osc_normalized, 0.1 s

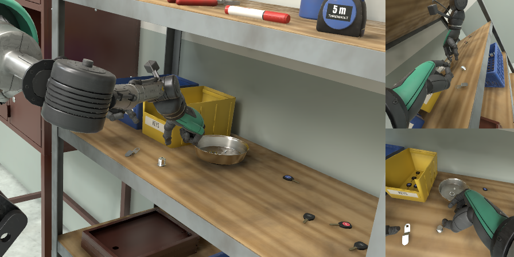R 470 -262 71, 10 47 -88, 98 -20 1, 20, tips 15 22 124, 15 72 125, 6 43 73, -10 41 64, -21 38 59. L 387 -108 71, 27 -37 -89, -50 73 -46, 0, tips 33 -78 95, 29 -110 121, 5 -40 64, -10 -37 59, -22 -37 55. Camera -277 -1166 493, 63 71 -32, 77 -63 9

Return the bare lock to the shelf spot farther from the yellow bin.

[-0.049, 0.009, -0.043, 0.001, -0.002, -0.023, 0.58, 0.000, 0.000, 0.000, 0.000, 0.000, 0.000, 0.000, 0.000, 0.000, 0.000, 0.000, 0.000, -0.001, 0.006, 0.004, 0.000, 0.000, 0.000, 0.000, 0.000, 0.000, 1.00, 0.000, 0.000, 0.000, 0.000, 0.000, 0.000, 0.000, 0.000, 0.000, 0.000, 0.000, 0.000, 0.000, 0.000, 0.000]
